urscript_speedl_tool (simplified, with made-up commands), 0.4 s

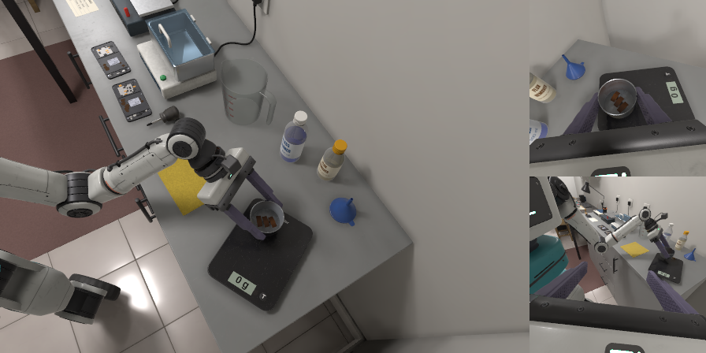R -241 530 -101, 0 41 91, 99 10 -5, 128. L 66 714 256, 64 69 -34, -47 1 -88, 73. Camera 1636, 8 89 45, 100 -8 0

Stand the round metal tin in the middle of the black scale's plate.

right: speedl(in_tool([0.000, 0.000, 0.000, 0.00, 0.00, 0.00]), a=5)
right: rq_move(0)
left: speedl(in_tool([-0.008, 0.069, 0.071, -0.11, 0.00, 0.10]), a=5)
left: rq_move(122)
